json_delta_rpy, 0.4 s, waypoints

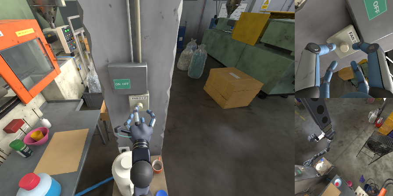R 685 -10 1289, 100 -2 0, -2 -97 26, 63, tips 0 -39 146, 40 0 146, 0 40 146, -40 0 147. Base. Head -5 38. Camera 286 -8 1698, 78 -7 -62, -9 -100 0

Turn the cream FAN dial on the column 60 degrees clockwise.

{"arm": {"position": {"x": 42.0, "y": -1.4, "z": -0.2}, "rotation": {"roll": -0.4, "pitch": -0.2, "yaw": 0.4}, "grip": 0.32, "thumb": {"thumb_x": 0.0, "thumb_y": 8.1, "thumb_z": 0.0}, "index": {"index_x": -8.0, "index_y": 0.0, "index_z": 0.0}, "middle": {"middle_x": 0.0, "middle_y": -8.1, "middle_z": 0.0}, "ring": {"ring_x": 8.1, "ring_y": 0.0, "ring_z": 0.0}}, "head": {"pan": 0.1, "tilt": 0.1}}
